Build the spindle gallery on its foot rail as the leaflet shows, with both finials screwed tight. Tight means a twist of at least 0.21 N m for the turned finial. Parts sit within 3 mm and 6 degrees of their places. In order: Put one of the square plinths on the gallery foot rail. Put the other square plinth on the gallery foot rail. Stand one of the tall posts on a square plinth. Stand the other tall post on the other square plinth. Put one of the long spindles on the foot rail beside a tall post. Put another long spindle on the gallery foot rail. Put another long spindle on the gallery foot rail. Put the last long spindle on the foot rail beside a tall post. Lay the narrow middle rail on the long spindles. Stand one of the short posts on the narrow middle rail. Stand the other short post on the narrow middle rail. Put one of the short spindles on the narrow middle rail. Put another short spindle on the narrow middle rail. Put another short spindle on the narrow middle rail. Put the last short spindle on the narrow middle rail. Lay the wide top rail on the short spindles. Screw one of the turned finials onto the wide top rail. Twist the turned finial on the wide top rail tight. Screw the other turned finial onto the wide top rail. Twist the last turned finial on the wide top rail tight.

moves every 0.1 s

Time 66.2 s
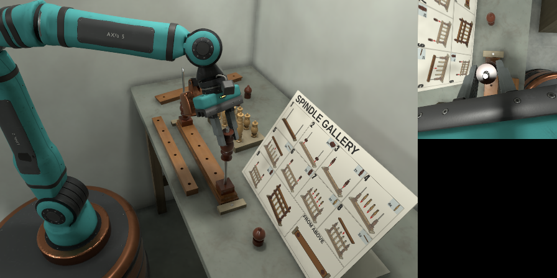C537 R514630413526590464419500441030

R498563500
R498551501
R498538501
R498522501
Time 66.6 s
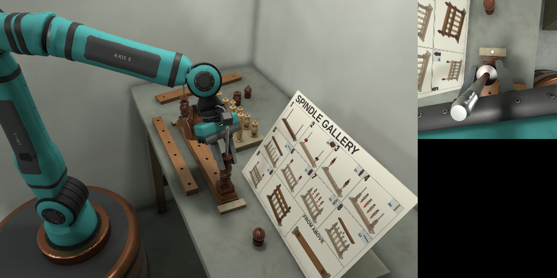C537 R513647413526590464419500441029

hold
hold
hold
hold
R499499500500500500500
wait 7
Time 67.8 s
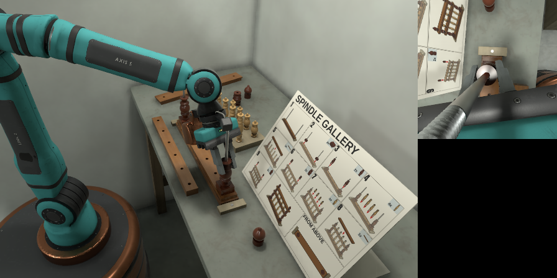C537 R513651413526590465420500440029

R499499500500500500520
hold
hold
hold
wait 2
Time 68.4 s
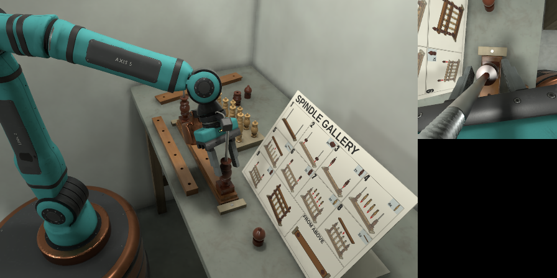C537 R513651413526590465420500440049

R499489501
R498479502
R495472506
R491470513501501501503
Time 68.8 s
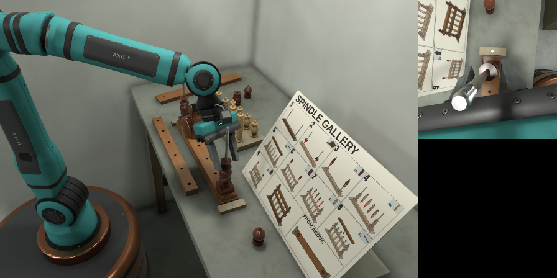C537 R513646414526590465420500441049

R488469527502503502500
R489467542504506503495
R495471558508510505500
R505478568511515507491
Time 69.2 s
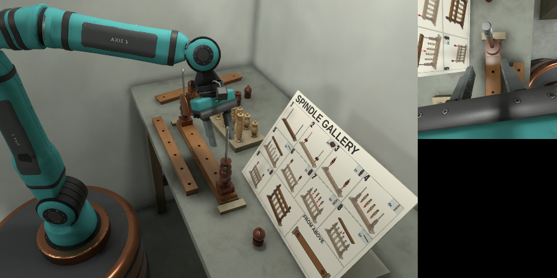C537 R510636428520592468415500447043

R515488574515519508500
R523496577517521508500
R528501577519522508500
R530503576519522507496
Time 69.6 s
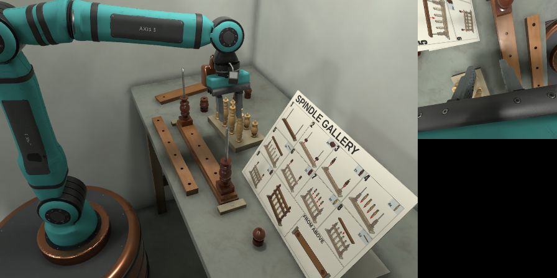C537 R518634452506598482405500468039

R528504570518521505500
R524505560516518504500
R517509543512513502500
R511513527508508501500
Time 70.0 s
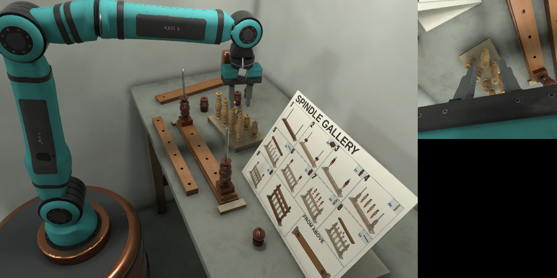C537 R525637470500600497401500486039

R505511514
hold
R500502502
hold
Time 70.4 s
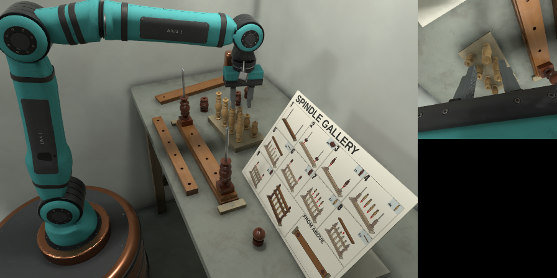C537 R526639473500600500401500488039

hold
hold
hold
R499509500
R499519500
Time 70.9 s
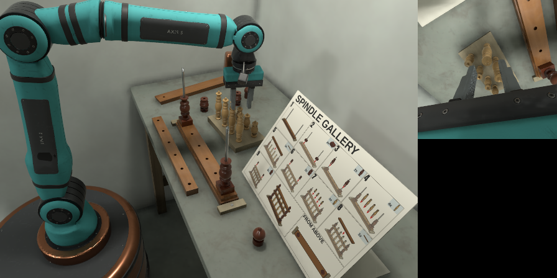C537 R526641473500600500401500488039

R500529499
R500532499
R500530499
R499526500
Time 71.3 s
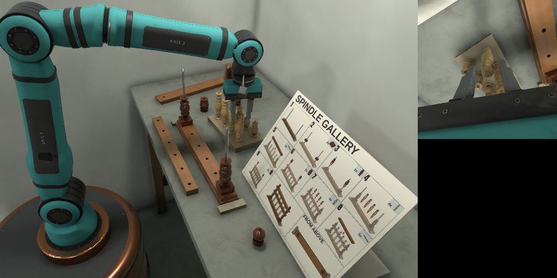C537 R526650473500600500401500488039

R499517500
hold
hold
hold
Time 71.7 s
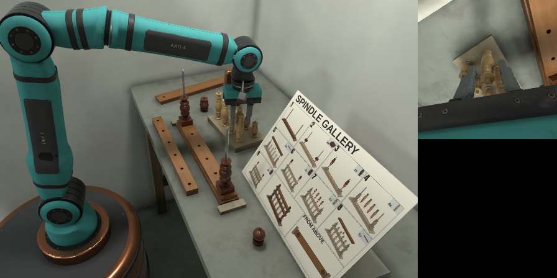C537 R526654473500600500401500488039

R499499500500500500461
hold
hold
hold
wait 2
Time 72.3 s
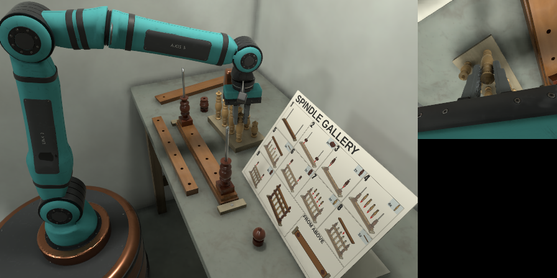C537 R526654473500600500401500488021

R499487500
R498476499
R497466495500501500500
R494464489500502500500
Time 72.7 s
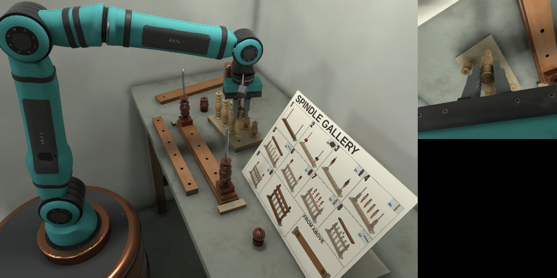C537 R526647472500600500401500489021

R487472475500505500500
R479483461500507500500
R472492446500510500500
R468497436500512500500
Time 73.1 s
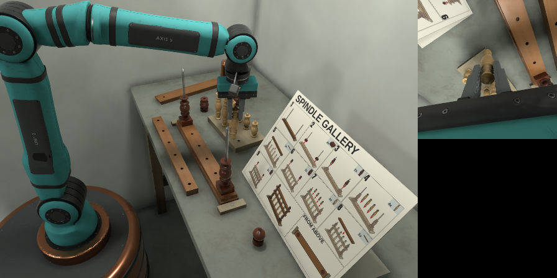C537 R520642459500600501400500497021

R465499432500513500500
R465500432499512500500
R468501440499511500500
R474504450499509500500
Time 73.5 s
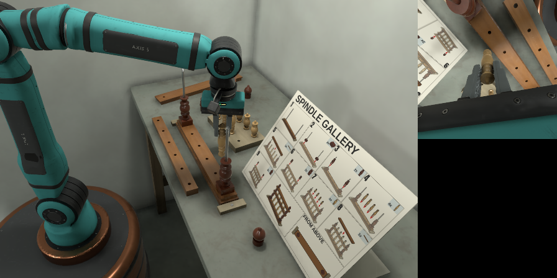C537 R509642438500600501401500510021

R482511466
R490516480499504500500
R495513492
R497507497
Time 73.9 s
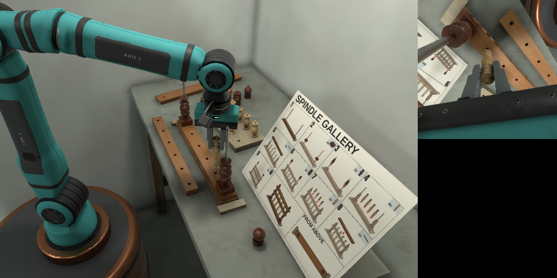C537 R506647431500600500401500515021

R498502499500500500500
hold
hold
hold
R499500500
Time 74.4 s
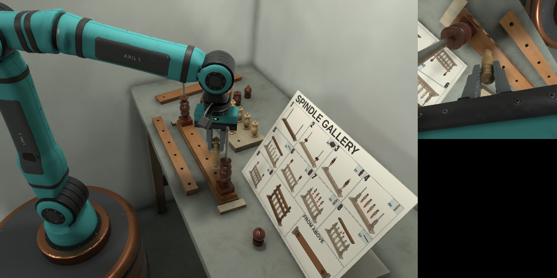C537 R506647431500600500401500515021

R499502500
R500504500
R500506500
R499506500
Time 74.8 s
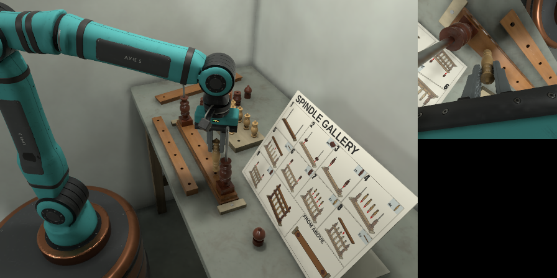C537 R506649431500600500401500515021

R499506500
R499506500
R499506500
R499506500
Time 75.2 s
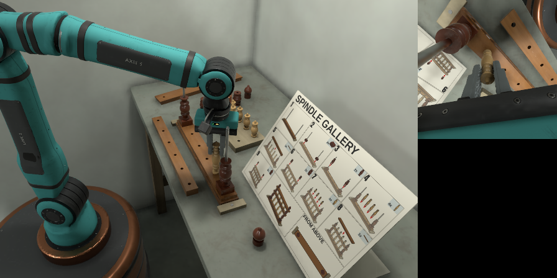C537 R506651431500600500401500515021

R499505500
hold
hold
hold
R499500500500500500518
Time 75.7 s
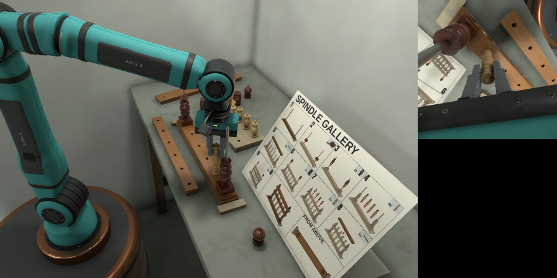C537 R506652431500600500401500515021

hold
hold
hold
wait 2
R499486501
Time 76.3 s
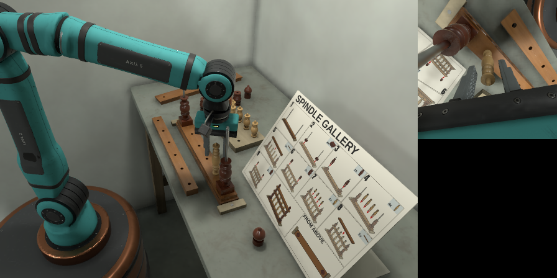C537 R506653431500600500401500515039

R499473502
R501457507500499500500
R504450516500498500500
R509457534500495500500
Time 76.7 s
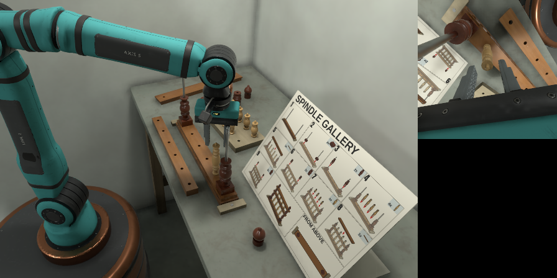C537 R506642433500600500401500514039

R513470551500493500500
R518485567500490500500
R520494576500489500500
R521499581500489500500
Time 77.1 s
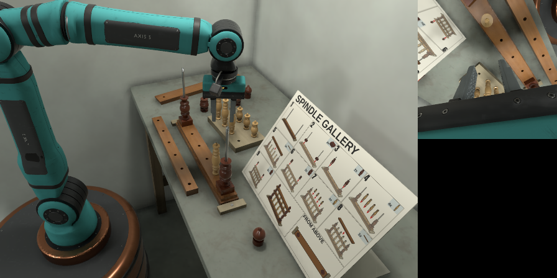C537 R512634451500600500400500505039

R521502582500489500500
R520502576501489500500
R518504566501490500500
R512509548501493500500
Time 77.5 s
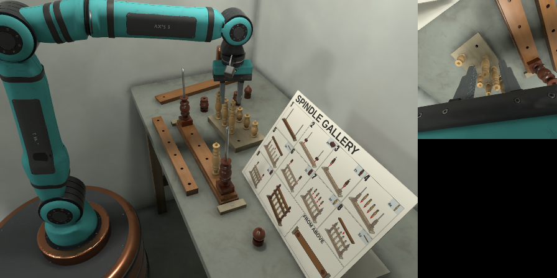C537 R519635476500600499400499493039

R508514531
R503512516501498499500
R501507507
hold
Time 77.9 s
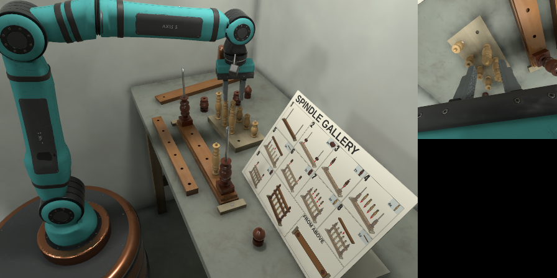C537 R521639484500600500401500489039

hold
hold
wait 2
R499509500
R499520500
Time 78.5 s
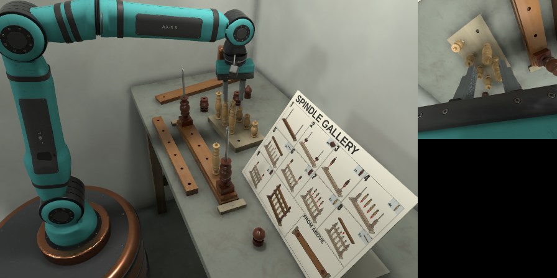C537 R521640484500600500401500489039

R499529500
R500532499
R499530499
R499525499
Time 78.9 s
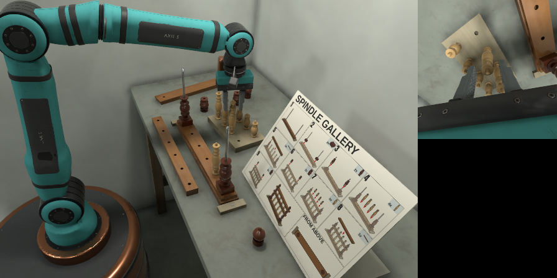C537 R521650484500600500401500489039

R499516500
R499508500
hold
hold
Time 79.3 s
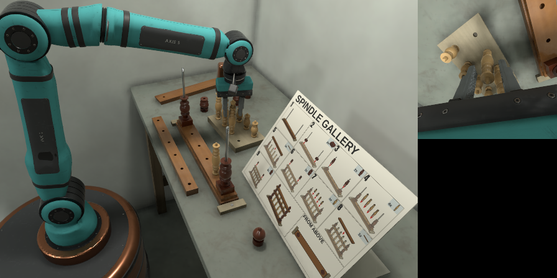C537 R521654484500600500401500489039

hold
R499499500500500500461
hold
hold
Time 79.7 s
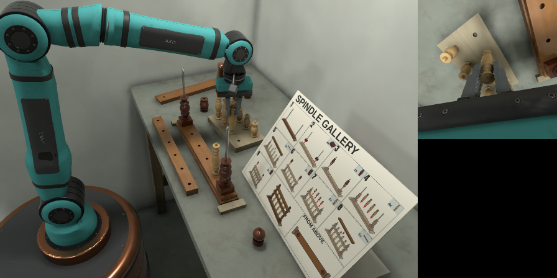C537 R521654484500600500401500489022

hold
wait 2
R499488499
R499476499
R498460496
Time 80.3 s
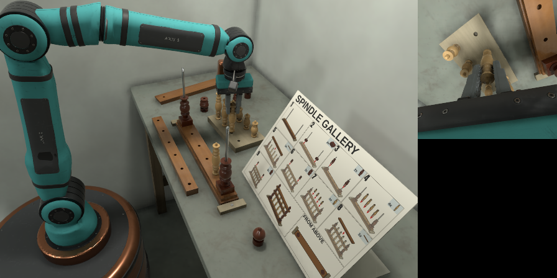C537 R521650484500600500401500489021

R495452492
R488456481
R481468469
R472485454
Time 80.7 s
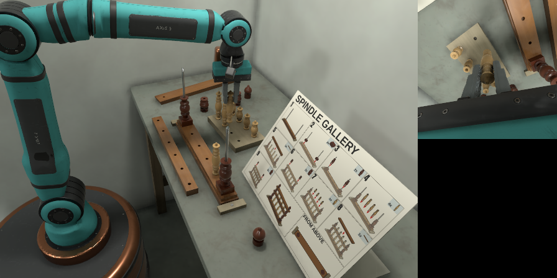C537 R517638477500600500401500489021

R466499444
R463508438
R462512438
R466513444
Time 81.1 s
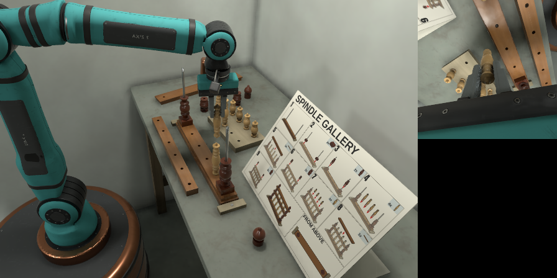C537 R506640458500600501401500489021

R471514454
R480517469
R489519482
R495515492
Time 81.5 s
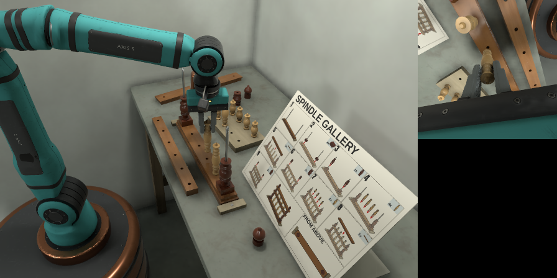C537 R500646448500600500401500489021

hold
hold
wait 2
R499500500
R499503500
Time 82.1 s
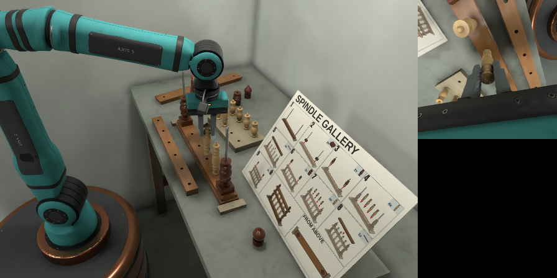C537 R500647448500600500401500489021

R499505500
R499506499
R498506499
R498506500
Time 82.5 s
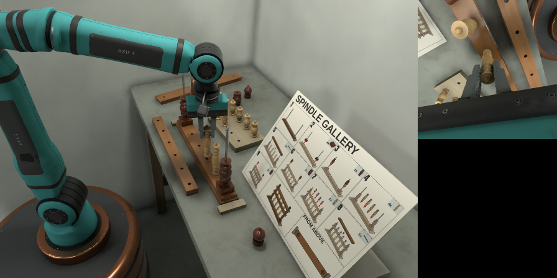C537 R500649447500600500401500489021

R499507500
R499507500
R499507500
R499505500
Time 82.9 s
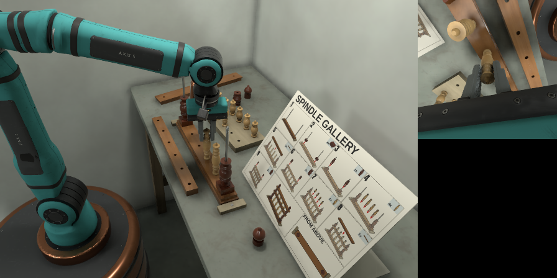C537 R499652447500600500401500489021

R499503500
hold
hold
R499499500
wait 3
R499499500500500500518
hold
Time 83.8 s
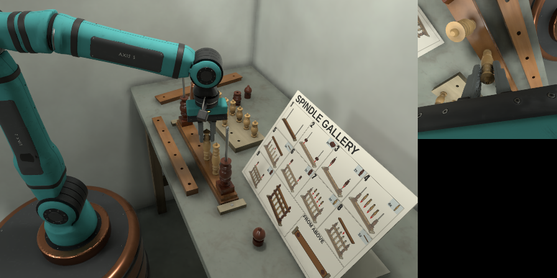C537 R499652447500600500401500489022

hold
hold
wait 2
R499488500
R500476501
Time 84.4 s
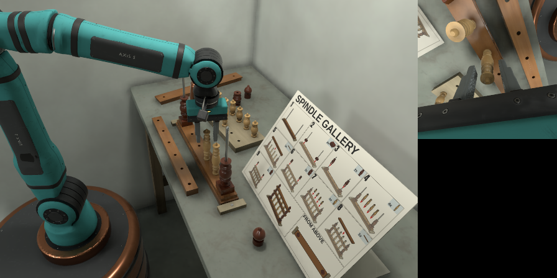C537 R499652447500600500401500489039

R501461506
R504453513
R509457529
R514468544
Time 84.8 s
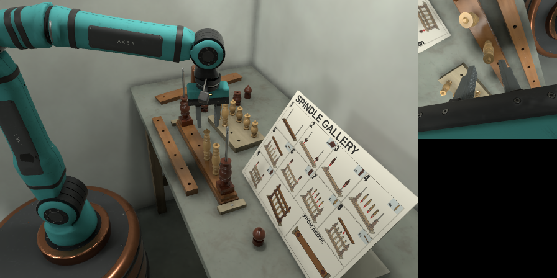C537 R501639451500600500401500489039

R519483560
R522493569
R523499574
R524502575
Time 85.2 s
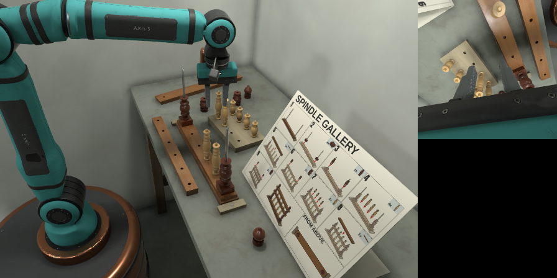C537 R508635471500600499401500489039

R522503570
R518504560
R513509543
R507513527
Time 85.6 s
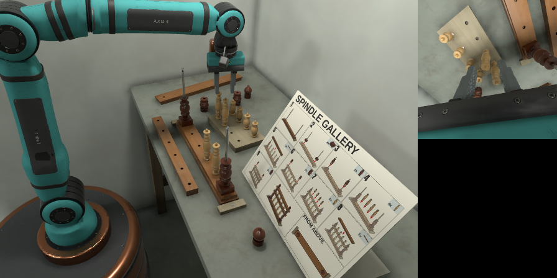C537 R514636492500600499401500489039

R504512514
hold
hold
hold
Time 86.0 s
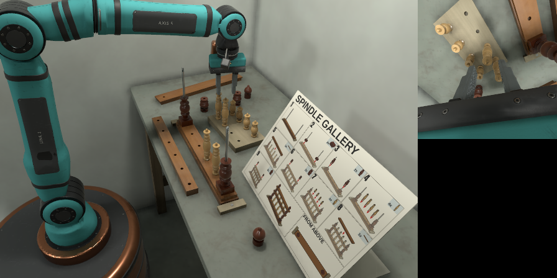C537 R515640495500600500401500489039

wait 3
R499499499
hold
hold
R499509499
R499519498
R499528498
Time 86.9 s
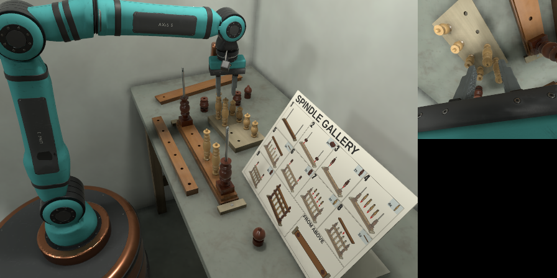C537 R515641495500600500401500489039

R499531499
R499529499
R499525500
R499517500
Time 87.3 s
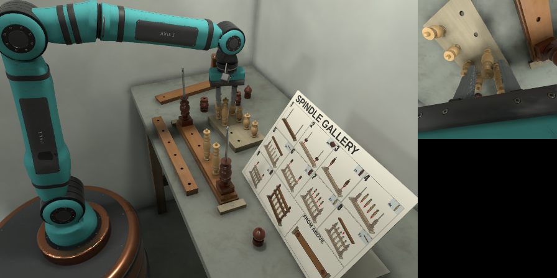C537 R515652495500600500401500489039

hold
hold
hold
R499499499500500500461
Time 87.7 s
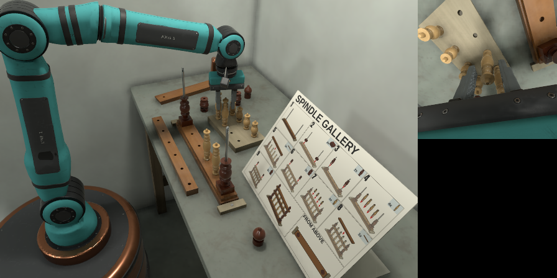C537 R515654495500600500401500489039

hold
hold
hold
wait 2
R499488500
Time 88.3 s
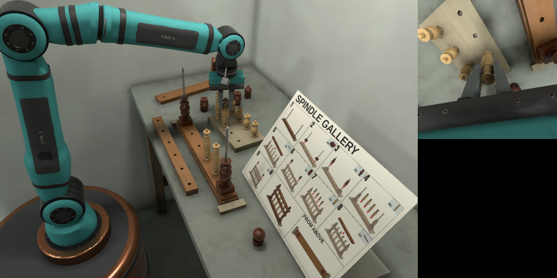C537 R515654495500600500401500489021

R499477499
R497465496
R493461490500502500500
R484466478500505500500
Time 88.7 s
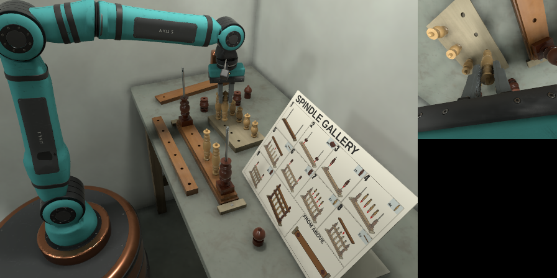C537 R515646494500600500401500489021

R475473465500508500500
R465479453500511500500
R460482445500513500500
R459487443499513500500
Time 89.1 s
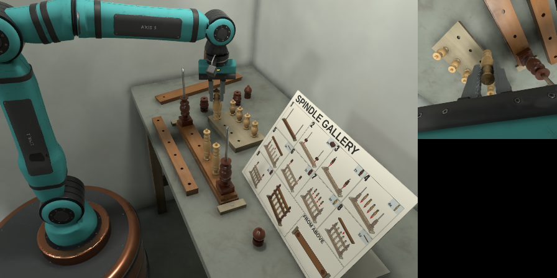C537 R505638481500600501400500500021

R461494446499513500500
R469509456499510500500
R477522468499508500500
R486529481
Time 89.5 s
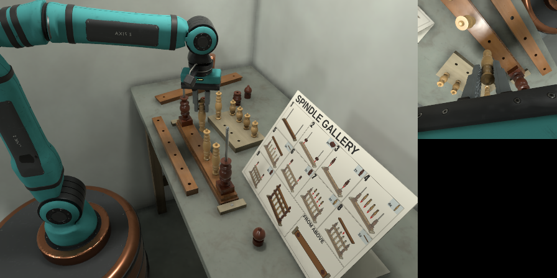C537 R495639465500600500401500512021

R492528491
R496519496500501500500
hold
hold
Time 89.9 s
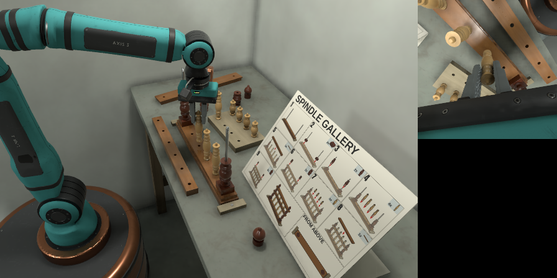C537 R493647463500600500401500515021

hold
hold
R499500500
R499502501
R499505501
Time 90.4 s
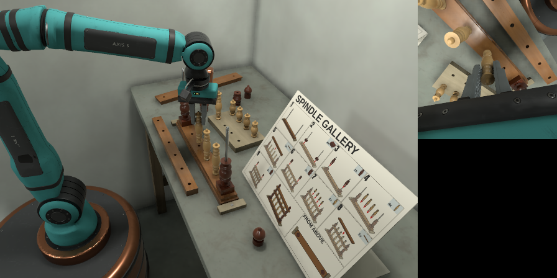C537 R493648463500600500401500515021

R499506501
R499507500
R498507500
R499507500
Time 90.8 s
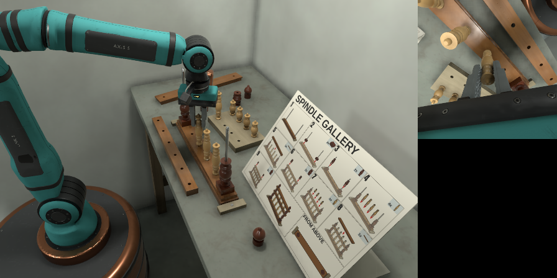C537 R493650463500600500401500515021

R499506500
R499506500
R499505500
hold
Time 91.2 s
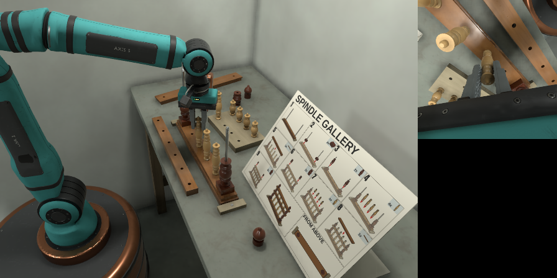C537 R493652463500600500401500515021

hold
R499500500500500500518
hold
hold
